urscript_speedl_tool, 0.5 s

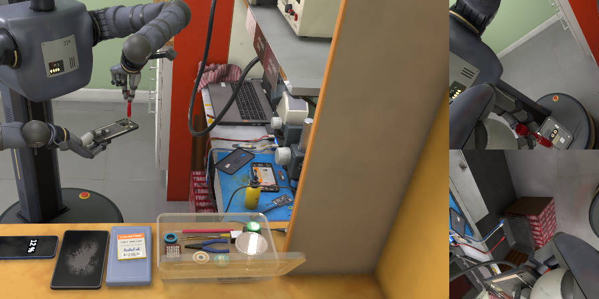R -276 800 1239, 67 -15 73, 23 97 -1, 2, tips 15 36 124, 20 53 125, 3 53 126, -11 50 121, -27 49 109. L -215 679 1279, -5 100 0, 40 2 -91, 0, tips 15 -39 124, 25 -53 125, 6 -54 125, -10 -43 56, -22 -42 51. Camera 1711, 6 55 83, 99 -10 0

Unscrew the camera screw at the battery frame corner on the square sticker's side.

speedl(in_tool([0.000, 0.000, 0.000, 0.00, 0.00, 0.00]), a=5) # right
rq_move(255) # right
set_thumb([0.000, -0.002, 0.000]) # right
set_index([0.000, 0.002, 0.001]) # right
set_middle([0.000, 0.000, 0.000]) # right
set_ring([0.000, -0.002, -0.002]) # right
set_little([0.000, 0.000, 0.000]) # right
speedl(in_tool([-0.003, 0.000, 0.000, 0.00, 0.00, 0.00]), a=5) # left
rq_move(255) # left
set_thumb([0.000, 0.000, 0.000]) # left
set_index([0.000, 0.000, 0.000]) # left
set_middle([0.000, 0.000, 0.000]) # left
set_ring([0.000, 0.000, 0.000]) # left
set_little([0.000, 0.000, 0.000]) # left
